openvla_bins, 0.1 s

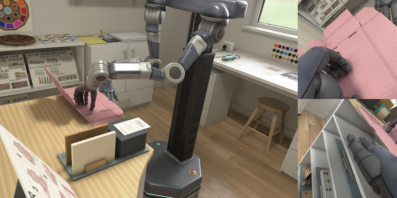R -224 37 1387, -5 99 14, 19 15 -97, 30, tips 56 104 74, 27 143 97, 5 153 101, -18 145 97, -39 122 87. L -280 28 1149, -14 90 41, 63 40 -66, 47, tips 15 -16 124, 21 -78 125, 4 -78 125, -12 -79 122, -28 -80 109. Base. Camera 1389, 10 -90 -43

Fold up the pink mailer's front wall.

132 119 125 132 132 130 78 128 128 128 128 128 128 128 128 128 128 128 128 128 128 128 128 128 128 128 128 128 125 128 128 128 128 128 128 128 128 128 128 128 128 128 128 128 128 128 128
